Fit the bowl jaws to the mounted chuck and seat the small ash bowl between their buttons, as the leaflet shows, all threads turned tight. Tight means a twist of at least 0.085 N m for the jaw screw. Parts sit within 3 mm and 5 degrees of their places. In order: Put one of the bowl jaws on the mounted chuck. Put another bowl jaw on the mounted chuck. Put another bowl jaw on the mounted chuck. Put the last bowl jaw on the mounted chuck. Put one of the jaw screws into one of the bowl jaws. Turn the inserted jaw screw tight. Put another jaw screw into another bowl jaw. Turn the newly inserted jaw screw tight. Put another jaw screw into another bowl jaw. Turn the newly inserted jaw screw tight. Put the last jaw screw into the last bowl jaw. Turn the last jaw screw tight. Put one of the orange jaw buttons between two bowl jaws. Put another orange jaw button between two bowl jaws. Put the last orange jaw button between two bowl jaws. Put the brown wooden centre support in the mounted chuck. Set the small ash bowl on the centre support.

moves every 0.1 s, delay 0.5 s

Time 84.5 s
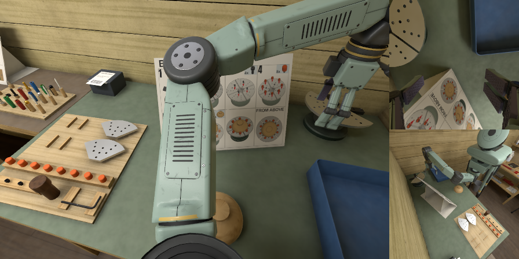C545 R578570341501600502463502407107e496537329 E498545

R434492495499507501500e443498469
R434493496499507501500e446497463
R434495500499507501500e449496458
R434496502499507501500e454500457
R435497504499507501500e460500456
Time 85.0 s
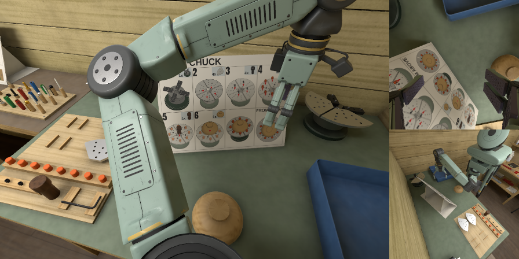C545 R544564335501600501452502412107e464538323 E498545

R433499507499507501500e464497451
R433500510499508501500e470493449
R435502512500508501500e477499458
R435503515500507501500e482499462
R436506517500507500500e486504471
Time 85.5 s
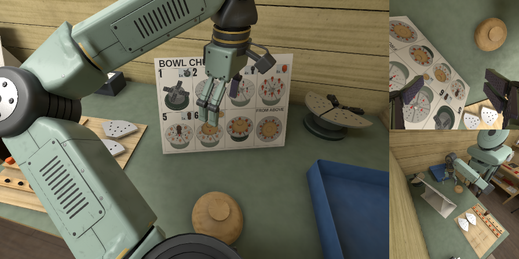C545 R509561334501600501441501419107e436538303 E498545

R439509520500507500500e490502477
R439512523501507501500e492506486
R440516526501507501500e495503491
R442521528501506501500e497504496
R446526530501506501500e497511505
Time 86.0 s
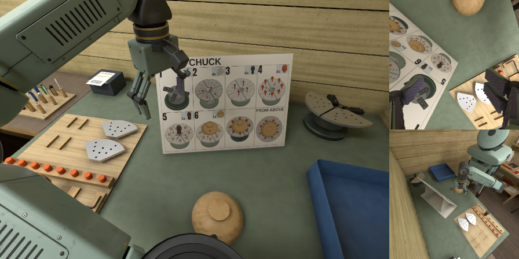C545 R474562340501600500430500428107e420537279 E498545

R452532531501506501500e497519513
R462540530501505501500
R471547527501504502500
R483547520
R493542512
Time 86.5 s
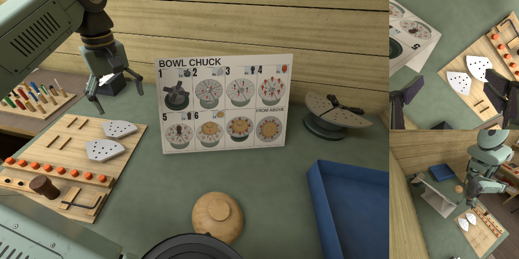C545 R442570353501600500422501438107e416540272 E498545

R499533506
R500522502
R500512500
R500504500500500500500
hold
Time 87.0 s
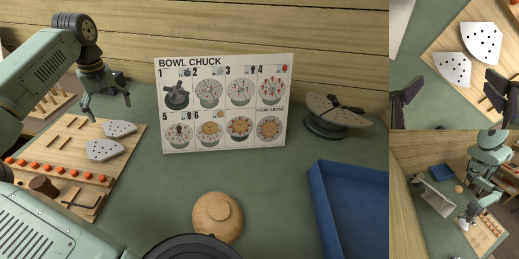C545 R426592365500600500417500444107e415551278 E498545

hold
R500506500
R501511499
R501514499
R500514500
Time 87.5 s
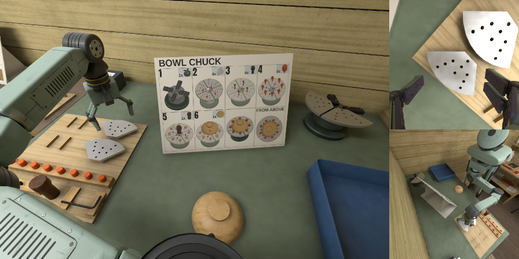C545 R426601366500600500417500444107e413557278 E498545

R500512500500501500500
R500510500
R500506500
R500503500500500500479
hold
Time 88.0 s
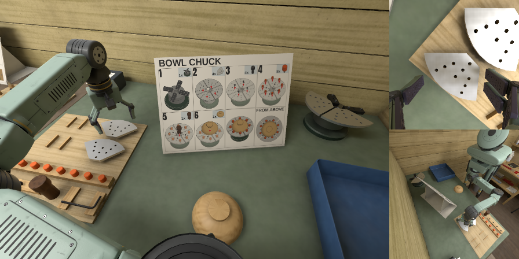C545 R426605366500600500417500444107e413559278 E498545

hold
R500500500
hold
hold
R500499500
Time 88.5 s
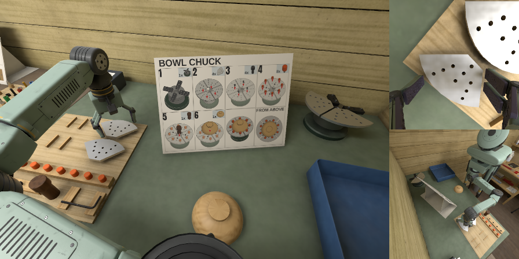C545 R426609366500600500417500445105e412561278 E498545

R500494500
R500487500500499500500
R502481496500493500500
R504477491500485500500
R506474485500477500500
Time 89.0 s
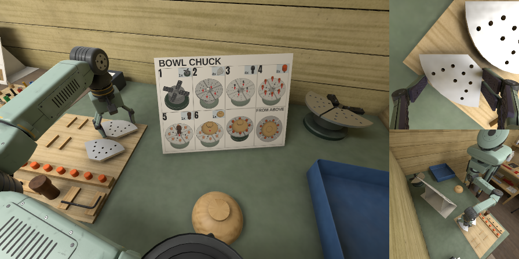C545 R426609366500600500417500445097e412561278 E498545

R507473481500470500500
R508475480500466499500
R509477480500466499500
R509478479499466500500
R509478479499465500500
